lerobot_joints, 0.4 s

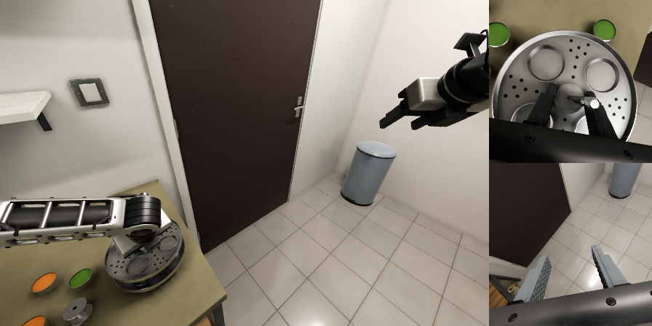R joints 73 78 -40 114 68 -91 -138, 469 -416 406, 69 -18 -70, -26 -97 0, 57. L joints 88 39 -111 110 53 -84 -59, 470 213 102, 38 33 -86, 66 -75 0, 39. Torso joints 468. Base. Camera 129 -13 544, 84 -12 -53, -14 -99 0
{"right_j1.pos": 73.3, "right_j2.pos": 78.3, "right_j3.pos": -39.5, "right_j4.pos": 114.2, "right_j5.pos": 67.7, "right_j6.pos": -90.8, "right_j7.pos": -137.6, "right_grip.pos": 52, "left_j1.pos": 87.6, "left_j2.pos": 39.0, "left_j3.pos": -110.8, "left_j4.pos": 109.6, "left_j5.pos": 52.7, "left_j6.pos": -83.9, "left_j7.pos": -59.3, "left_grip.pos": 36, "t1.pos": 468.2, "forward.pos": 0.0, "left.pos": 0.0, "turn_left.pos": 0.0}

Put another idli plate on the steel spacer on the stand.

{"right_j1.pos": 73.3, "right_j2.pos": 78.3, "right_j3.pos": -39.5, "right_j4.pos": 114.2, "right_j5.pos": 67.7, "right_j6.pos": -90.8, "right_j7.pos": -137.6, "right_grip.pos": 52, "left_j1.pos": 87.5, "left_j2.pos": 38.9, "left_j3.pos": -110.8, "left_j4.pos": 109.4, "left_j5.pos": 52.8, "left_j6.pos": -83.9, "left_j7.pos": -59.4, "left_grip.pos": 46, "t1.pos": 468.1, "forward.pos": 0.0, "left.pos": 0.0, "turn_left.pos": 0.0}
